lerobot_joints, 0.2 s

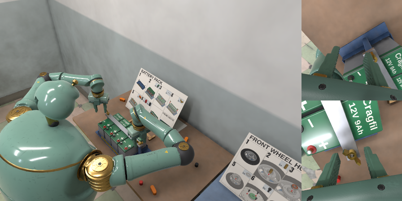R joints 103 46 -89 123 -126 111 -26, 431 -170 902, 0 0 -100, 93 -37 1, 45. L joints 104 40 -88 107 -125 112 59, 498 168 913, 0 0 -100, 48 -88 0, 45. Torso joints 228. Base. Camera -185 -624 1800, 66 42 -62, 55 -84 2
{"right_j1.pos": 103.1, "right_j2.pos": 45.7, "right_j3.pos": -89.2, "right_j4.pos": 123.3, "right_j5.pos": -125.7, "right_j6.pos": 110.7, "right_j7.pos": -26.4, "right_grip.pos": 41, "left_j1.pos": 104.0, "left_j2.pos": 40.4, "left_j3.pos": -88.4, "left_j4.pos": 107.0, "left_j5.pos": -125.1, "left_j6.pos": 112.1, "left_j7.pos": 58.8, "left_grip.pos": 41, "t1.pos": 227.9, "forward.pos": 0.0, "left.pos": 0.0, "turn_left.pos": 0.0}

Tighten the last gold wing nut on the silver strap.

{"right_j1.pos": 103.1, "right_j2.pos": 45.8, "right_j3.pos": -89.2, "right_j4.pos": 123.3, "right_j5.pos": -125.7, "right_j6.pos": 110.6, "right_j7.pos": -26.4, "right_grip.pos": 41, "left_j1.pos": 104.1, "left_j2.pos": 37.7, "left_j3.pos": -88.5, "left_j4.pos": 102.1, "left_j5.pos": -125.5, "left_j6.pos": 112.4, "left_j7.pos": 59.9, "left_grip.pos": 41, "t1.pos": 227.8, "forward.pos": 0.3, "left.pos": 0.1, "turn_left.pos": 0.0}
